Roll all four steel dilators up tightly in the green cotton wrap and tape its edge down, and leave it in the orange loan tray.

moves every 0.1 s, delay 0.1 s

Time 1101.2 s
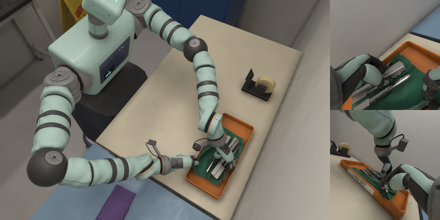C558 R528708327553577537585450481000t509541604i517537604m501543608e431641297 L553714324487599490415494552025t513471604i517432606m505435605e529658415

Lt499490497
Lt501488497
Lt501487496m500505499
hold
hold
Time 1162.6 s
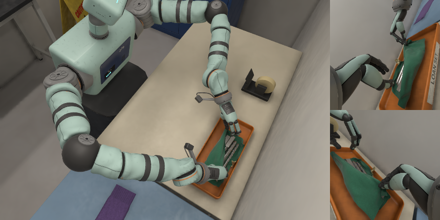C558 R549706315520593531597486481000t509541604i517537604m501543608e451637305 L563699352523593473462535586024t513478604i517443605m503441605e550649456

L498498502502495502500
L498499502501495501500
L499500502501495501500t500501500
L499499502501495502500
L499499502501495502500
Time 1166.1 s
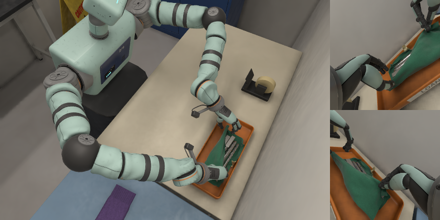C558 R549706315520593531597486481000t509541604i517537604m501543608e451637305 L562704356516598492413518547030t513482604i518440605m503439605e546646443

hold
hold
L500502502500500501500
L501505502501500502500
L501506501502500503500
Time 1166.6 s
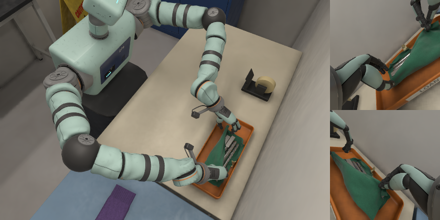C558 R549706315520593531597486481000t509541604i517537604m501543608e451637305 L562705356514599492413516547030t513482604i518440605m503439605e546647442

L500507501502500503500
L500507501501500503500
L500506502501500503500
L500506502502500503500e499503497
L500506501502500503500e498503495
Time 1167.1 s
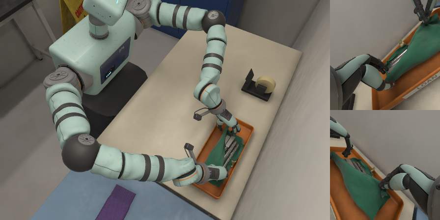C558 R549706315520593531597486481000t509541604i517537604m501543608e451637305 L562710356508600496412509547030t513482604i518440605m503439605e546649442

hold
L499500501
hold
hold
Lt500498500i500503500m500503500
Lt500496500i500505500m500505500
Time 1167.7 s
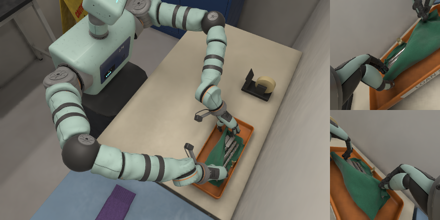C558 R549706315520593531597486481000t509541604i517537604m501543608e451637305 L562711356506600497412507547029t513482604i518440605m503439605e546650441

Lt500496500i500505500
Lt500496500i500505500m500505500
Lt500497500i500505500m500505500
Lt500497500i500505500m500505500
Lt500497500i500506500m500505500
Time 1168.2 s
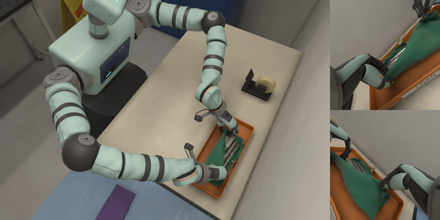C558 R549706315520593531597486481000t509541604i517537604m501543608e451637305 L562711356506600497412507547016t513476604i518448605m503447605e546650441

Lt500496500i500506500m500505500
Lt500496500i500506500m500505500
Lt500496500i500506500m500505500
Lt500496500i500506499m500505500
Lt500496500i500506499m500505500
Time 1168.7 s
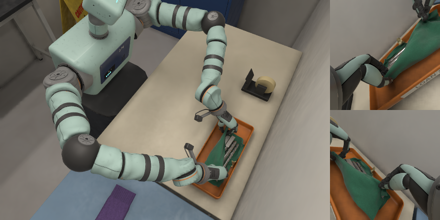C558 R549706315520593531597486481000t509541604i517537604m501543608e451637305 L562711356506600497412507547005t513472604i518455606m503454605e546650441

Lt500496500i500506498m500505500
Lt500496500m500505500
Lt500495500m500505500
Lt500494500
Lt500493500
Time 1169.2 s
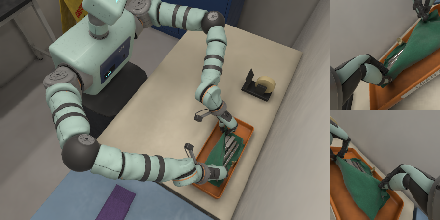C558 R549706315520593531597486481000t509541604i517537604m501543608e451637305 L562711356506600497412507547000t513470605i518458605m503460606e546650441

Lt500493498i499503499m500503499
Lt501486495i499508497m501505497
Lt502480492i498513495m501507496
Lt502479492
hold
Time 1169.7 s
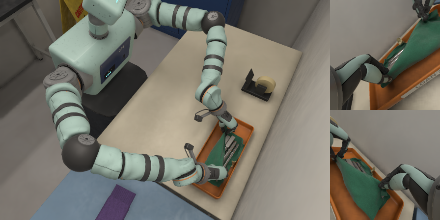C558 R549706315520593531597486481000t509541604i517537604m501543608e451637305 L562711356506600497412507547000t513468606i519459605m504461606e546650441

Lt502479492
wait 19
L499498502499500499500
hold
L500497501499500498500
L500497501499500498500
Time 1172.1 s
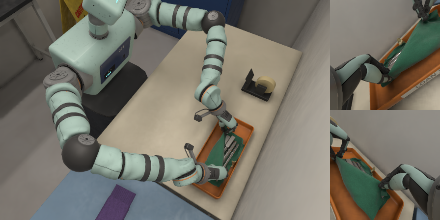C558 R549706315520593531597486481000t509541604i517537604m501543608e451637305 L562711356507600496412508547000t512467605i521460605m504461606e546650441

L499497501499500498500
L499497501498500498500
L499497501498500498500
L500498501499500498500
L500498501499500498500
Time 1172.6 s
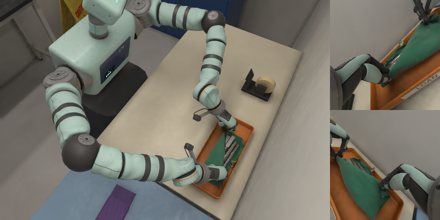C558 R549706315520593531597486481000t509541604i517537604m501543608e451637305 L562710356511599493413513547000t512467605i521460605m504461606e546649442

L499497501499500498500
L499497501499500498500
L500497501499500498500
L500498501499500498500
L500498501498501498500
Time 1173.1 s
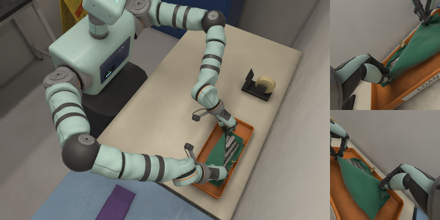C558 R549706315520593531597486481000t509541604i517537604m501543608e451637305 L562710356515599492413517546000t512467605i521460605m504461606e546649442

L499498501498501498500
L499497501499500498500
L500497500499500498500
L500498500499500498500
L500499501499500498500
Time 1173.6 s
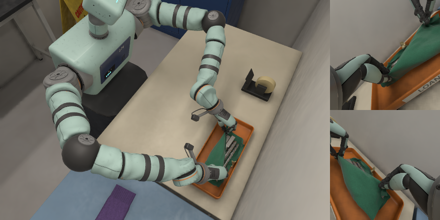C558 R549706315520593531597486481000t509541604i517537604m501543608e451637305 L563709355519598489414521547000t512467605i521460605m503461606e546650442

L501498501499500498500
L501498501499500498500
L500499500499500498500
L500499500498500498500
L501498501498500498500
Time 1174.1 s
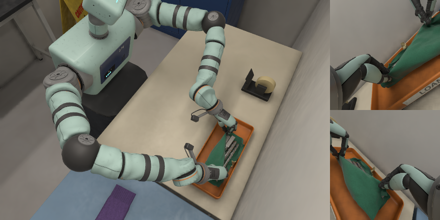C558 R549706315520593531597486481000t509541604i517537604m501543608e451637305 L564709355523597487415526546000t512467605i521460605m503461606e546651442

L501498501499500498500
L500499501499500498500
L500499500499500498500
L500499500499500498500
L501499500499500498500
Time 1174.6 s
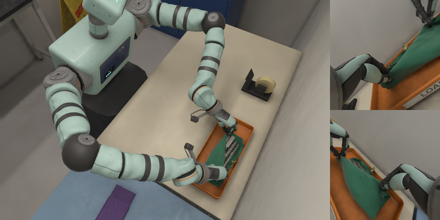C558 R549706315520593531597486481000t509541604i517537604m501543608e451637305 L564709354526596486416530546000t512467605i521460605m503460606e546651442

L501499501499500498500
L500498501498500498500
L500498500498500498500
L501498500499500498500
L501498500499500498500
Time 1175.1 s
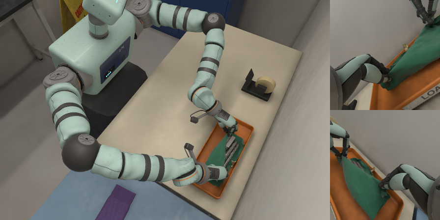C558 R549706315520593531597486481000t509541604i517537604m501543608e451637305 L565710354529594483417534545000t512467605i521460605m503461606e547652442

L500499500499500498500
L500499501499500498500
hold
L500498501
hold
